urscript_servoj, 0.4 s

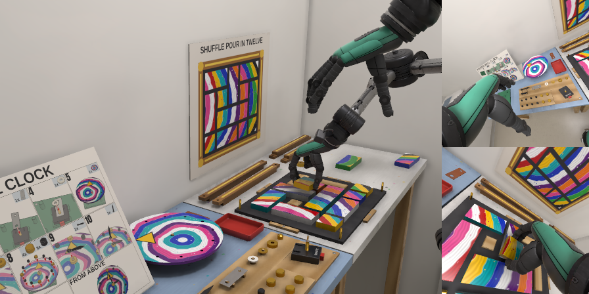R joints 83 42 -102 111 38 -84 106, 482 -139 63, -1 -1 -100, 89 -46 0, 45, tips 15 16 124, 24 76 125, 6 76 125, -10 43 56, -22 42 51. L joints 45 82 -2 130 85 -97 40, 376 309 386, 0 0 -100, -100 0 0, 96, tips 15 12 123, 21 -106 124, 4 -106 125, -13 -107 122, -28 -104 102. Torso joints 302. Base. Camera 364 1119 574, 26 -91 -32, -96 -28 1
servoj([1.4412, 0.7295, -1.7788, 1.9409, 0.6688, -1.4720, 1.8488]) # right
rq_move(135) # right
set_thumb([0.015, 0.016, 0.124]) # right
set_index([0.024, 0.076, 0.125]) # right
set_middle([0.006, 0.076, 0.125]) # right
set_ring([-0.010, 0.043, 0.056]) # right
set_little([-0.022, 0.042, 0.051]) # right
servoj([0.7812, 1.4336, -0.0300, 2.2678, 1.4880, -1.6886, 0.6972]) # left
rq_move(0) # left
set_thumb([0.015, 0.012, 0.123]) # left
set_index([0.021, -0.106, 0.124]) # left
set_middle([0.004, -0.106, 0.125]) # left
set_ring([-0.013, -0.107, 0.122]) # left
set_little([-0.028, -0.104, 0.102]) # left
set_torso([0.302])
set_base([0.000, 0.000, 0.0000])

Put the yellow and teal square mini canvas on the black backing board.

servoj([1.4246, 0.6063, -1.8069, 1.8047, 0.6381, -1.3280, 1.7506]) # right
rq_move(173) # right
set_thumb([0.016, 0.031, 0.122]) # right
set_index([0.023, 0.068, 0.124]) # right
set_middle([0.006, 0.069, 0.123]) # right
set_little([-0.021, 0.042, 0.051]) # right
servoj([0.7992, 1.4290, -0.0410, 2.2673, 1.4887, -1.6958, 0.6988]) # left
set_torso([0.301])
